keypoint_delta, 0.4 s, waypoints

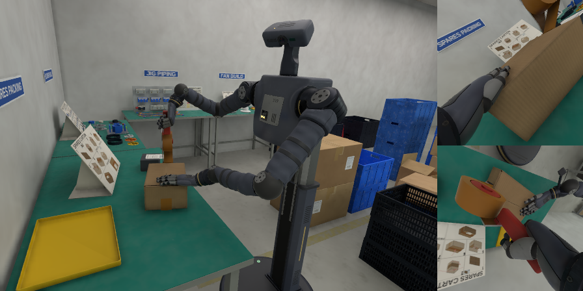R -303 289 1199, -87 42 -26, 49 75 -43, 0, tips 37 62 104, 20 38 75, 5 37 73, -10 38 58, -22 37 55. L -164 559 1012, -44 89 10, 87 45 -18, 30, tips 54 -104 75, 27 -144 97, 5 -154 101, -17 -145 97, -40 -122 85. Base. Camera 625, 1 30 95, 100 -5 0

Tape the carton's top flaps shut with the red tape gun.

R503489473499503507499504509t496511493i501507478m501504479r500500500l500500500 L499514499505501495511508493t502501501i498506506m498504505r499504505l500500500 B500500500
